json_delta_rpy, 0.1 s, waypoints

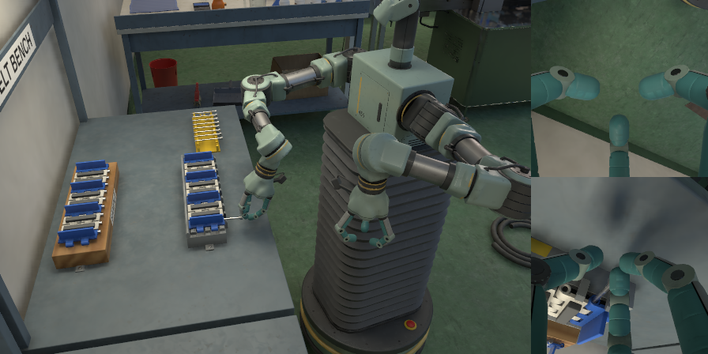R 532 76 49, 33 -6 -94, 17 99 0, 11, tips 0 -24 146, 8 4 147, -6 3 146. L 360 419 192, 0 0 -100, -58 -81 -1, 36, tips 0 26 132, 23 -13 132, -22 -13 132. Base. Camera 847 1094 942, -28 -77 -58, -94 35 -1

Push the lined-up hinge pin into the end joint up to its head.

{"right": {"position": {"x": 40.4, "y": -6.4, "z": 0.7}, "rotation": {"roll": 0.0, "pitch": 0.3, "yaw": -0.1}, "thumb": {"thumb_x": 0.0, "thumb_y": 1.2, "thumb_z": 0.1}, "index": {"index_x": -0.7, "index_y": 0.0, "index_z": -0.9}, "middle": {"middle_x": -2.6, "middle_y": 1.0, "middle_z": 1.0}}, "left": {"position": {"x": 0.5, "y": 0.2, "z": -0.4}, "rotation": {"roll": 0.1, "pitch": 0.0, "yaw": 0.0}, "thumb": {"thumb_x": 0.0, "thumb_y": 0.7, "thumb_z": -0.1}, "index": {"index_x": 0.5, "index_y": -1.0, "index_z": 0.0}, "middle": {"middle_x": 0.4, "middle_y": -0.3, "middle_z": 0.2}}, "base": {"forward": -0.1, "left": 0.8, "turn_left": 0.0}}
